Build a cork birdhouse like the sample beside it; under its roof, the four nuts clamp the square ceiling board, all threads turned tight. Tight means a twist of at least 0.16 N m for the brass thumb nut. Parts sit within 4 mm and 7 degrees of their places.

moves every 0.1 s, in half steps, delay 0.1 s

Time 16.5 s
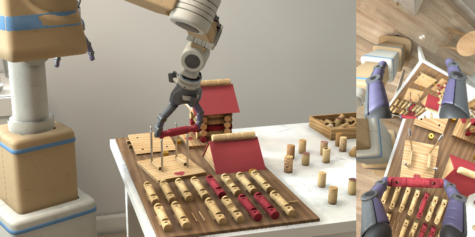C516 R498616647483593533588500547113t500435646i500565647e508527575 L410589753500600500569500573126t500575646i500426647e372492778

R493486522503514500500
hold
hold
R498498499500500500500
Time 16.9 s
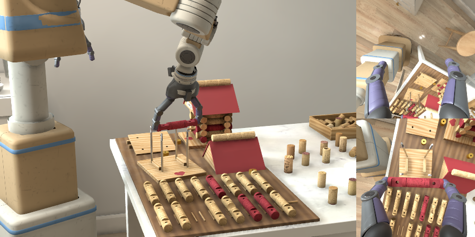C516 R498614650485593535591500541113t500435646i500565647e508527575 L410589753500600500569500573126t500575646i500426647e372492778

hold
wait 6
R500498497
hold
hold
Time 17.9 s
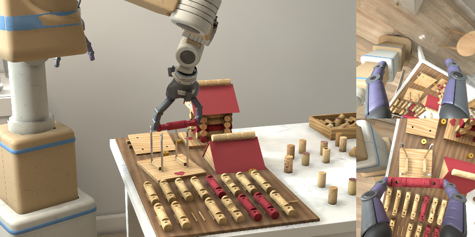C516 R498614650485593534591500541113t500435646i500565647e508527575 L410589753500600500569500573126t500575646i500426647e372492778

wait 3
R498498499
hold
hold
R492502511
R487508520
R487514520498500499500e506508529
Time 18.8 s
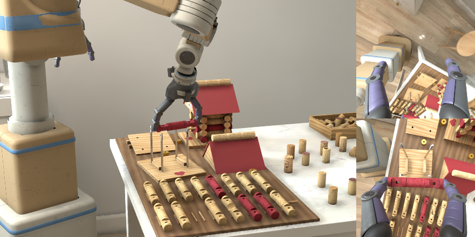C516 R497615652485593535591500541113t500435646i500565647e508529578 L410589753500600500569500573126t500575646i500426647e372492778

R492514514
R495512506
R497512500
R497510498
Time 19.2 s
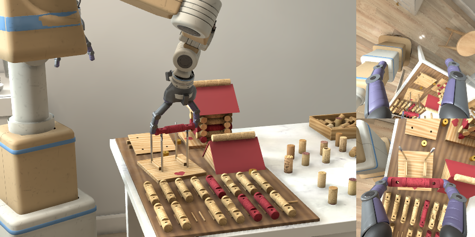C516 R496619654485593534591500541113t500435646i500565647e508530581 L410589753500600500569500573126t500575646i500426647e372492778

R498508499
hold
hold
hold
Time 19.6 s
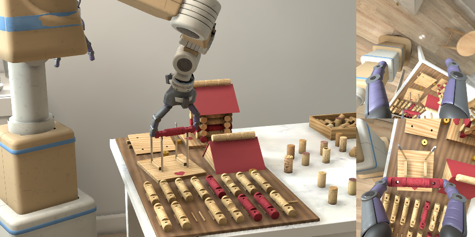C516 R496620654485593534591500541113t500435646i500565647e508531581 L410589753500600500569500573126t500575646i500426647e372492778

R497514498
R497532498
R498544499
R498548499t500538501i500444495
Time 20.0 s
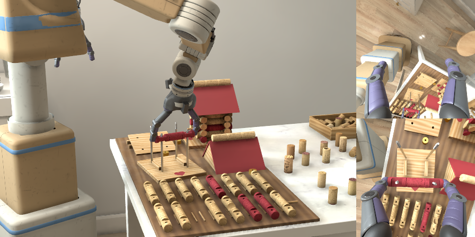C516 R496626654485593534591500541113t500435646i500565647e507534582 L410589753500600500569500573126t500575646i500426647e372492778

R498548499
R498548499
R498548499
R498548499
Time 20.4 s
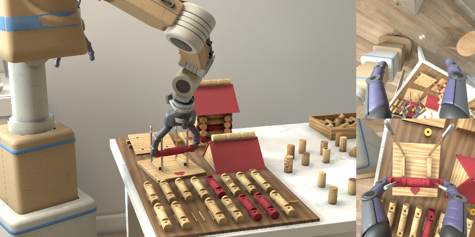C516 R496637654485593534591500541113t500435647i500565647e504540585 L410589753500600500569500573126t500575646i500426647e372492778

R497542498
R498532499
R498524499500502500500
R498516499
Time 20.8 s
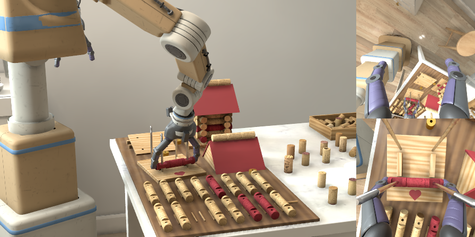C516 R496646654485593534591500541113t500435647i500565647e502545588 L410589753500600500569500573126t500575646i500426647e372492778

R498506499
hold
hold
Rt500519503i500471503
Rt500499500i500500501
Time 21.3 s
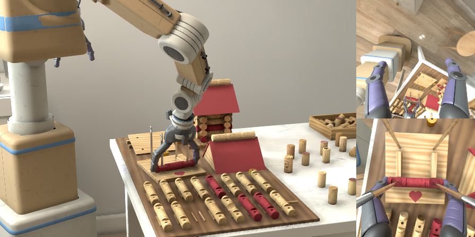C516 R496646654485593534592500540114t500435646i500565647e502545588 L410589753500600500569500573126t500575646i500426647e372492778

Rt500498500i500502500
Rt500496500i500504500
Rt500496500i500503500
hold
Rt500498500
